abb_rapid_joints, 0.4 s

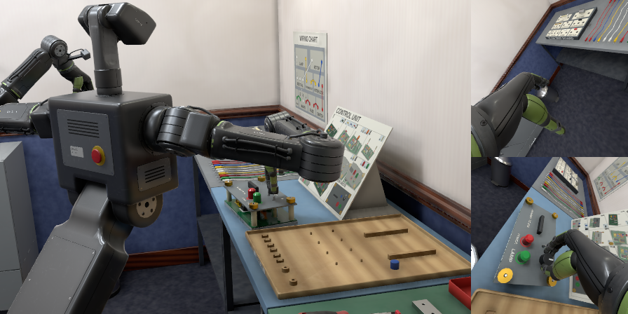R joints 59 73 -62 130 71 -59 17, 394 -215 108, 0 -2 -100, 77 64 -1, 23, tips 15 27 124, 24 64 125, 6 66 126, -10 43 56, -22 42 51. L joints 108 104 -64 117 86 -99 29, 299 501 321, 0 0 -100, -94 -35 1, 96, tips 15 12 123, 21 -106 124, 4 -106 125, -13 -107 122, -28 -104 102. Torso joints 358. Base. Camera -821 -1066 579, 75 61 -25, 62 -78 -5
T_ROB_R: MoveAbsJ [58.7,73.1,-62.1,130.1,71.4,-59.0,16.9], vmax, fine, tool0;
T_ROB_R: g_MoveTo 23.1;
T_ROB_R: Set_thumb [15.1,26.9,124.4];
T_ROB_R: Set_index [23.5,64.4,125.2];
T_ROB_R: Set_middle [6.4,65.6,125.5];
T_ROB_R: Set_ring [-10.3,42.9,56.0];
T_ROB_R: Set_little [-22.0,42.0,50.8];
T_ROB_L: MoveAbsJ [107.7,104.1,-64.4,117.1,86.1,-98.7,29.3], vmax, fine, tool0;
T_ROB_L: g_MoveTo 96.0;
T_ROB_L: Set_thumb [15.1,12.0,123.1];
T_ROB_L: Set_index [21.1,-105.7,124.2];
T_ROB_L: Set_middle [4.0,-106.2,125.3];
T_ROB_L: Set_ring [-12.5,-106.9,121.5];
T_ROB_L: Set_little [-28.1,-104.4,102.2];
Set_torso [358.2];
Set_base [0.0,0.0,0.0];

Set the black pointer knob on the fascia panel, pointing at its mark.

T_ROB_R: MoveAbsJ [58.0,73.1,-62.4,130.0,70.1,-58.3,17.2], vmax, fine, tool0;
T_ROB_R: g_MoveTo 8.3;
T_ROB_R: Set_thumb [16.1,39.9,121.4];
T_ROB_R: Set_index [22.8,58.5,123.9];
T_ROB_R: Set_middle [6.1,59.0,123.4];
T_ROB_R: Set_ring [-10.6,42.3,55.9];
T_ROB_R: Set_little [-21.6,42.0,50.7];
Set_base [0.1,0.0,0.0];
